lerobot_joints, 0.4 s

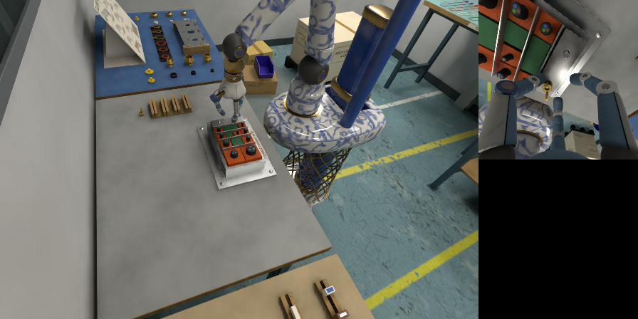R joints -14 6 -9 128 1 46 94, 386 28 89, 0 0 -100, 1 -100 0, 45, tips 0 -31 147, 26 14 147, -26 15 146. Torso joints 529. Base. Camera 641 720 705, -26 -59 -77, -94 33 7
{"j1.pos": -13.5, "j2.pos": 5.9, "j3.pos": -8.9, "j4.pos": 128.3, "j5.pos": 1.0, "j6.pos": 46.1, "j7.pos": 93.7, "grip.pos": 32, "thumb_x.pos": 0.0, "thumb_y.pos": -31.3, "thumb_z.pos": 147.1, "index_x.pos": 26.0, "index_y.pos": 14.4, "index_z.pos": 146.6, "middle_x.pos": -26.5, "middle_y.pos": 15.0, "middle_z.pos": 146.3, "t1.pos": 528.7, "forward.pos": 0.0, "left.pos": 0.0, "turn_left.pos": 0.0}

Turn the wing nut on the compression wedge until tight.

{"j1.pos": -10.2, "j2.pos": 4.2, "j3.pos": -11.2, "j4.pos": 130.6, "j5.pos": 0.9, "j6.pos": 45.2, "j7.pos": 88.2, "grip.pos": 32, "thumb_x.pos": 0.0, "thumb_y.pos": -30.4, "thumb_z.pos": 146.8, "index_x.pos": 25.4, "index_y.pos": 13.9, "index_z.pos": 146.2, "middle_x.pos": -26.4, "middle_y.pos": 15.0, "middle_z.pos": 146.3, "t1.pos": 528.7, "forward.pos": 0.1, "left.pos": 0.0, "turn_left.pos": 0.0}
